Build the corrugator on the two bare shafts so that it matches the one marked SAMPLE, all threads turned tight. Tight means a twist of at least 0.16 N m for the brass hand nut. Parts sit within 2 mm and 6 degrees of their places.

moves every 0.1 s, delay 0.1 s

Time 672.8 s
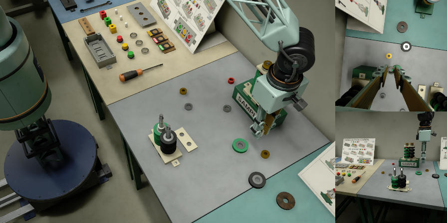C553 R576708386499600497413498451025e489548413

R448479497499500505500
R448479497499500506500
R447480496
R447481496500500505500
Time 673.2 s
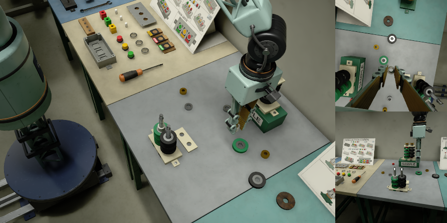C553 R554699385496600496413495451025e478531413

R446482496500500505500
R447483497499500505500
R446485497499501505500
R445487496499501505500
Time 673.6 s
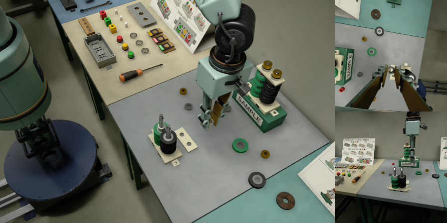C553 R532693384494600494413492451025e466518413

R446489496
R451493496500500504500
R458497497500500504500
R470502497500500504500
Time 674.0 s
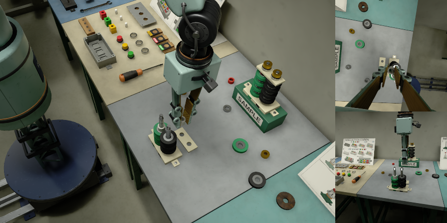C553 R511689382492599494413490452025e456508412

R482504498
R492504499
hold
hold
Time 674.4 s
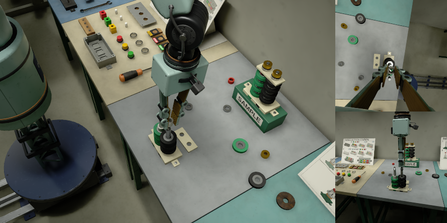C553 R506690382489599494413487452025e455508412

hold
R501507499
R501515499
R501517499
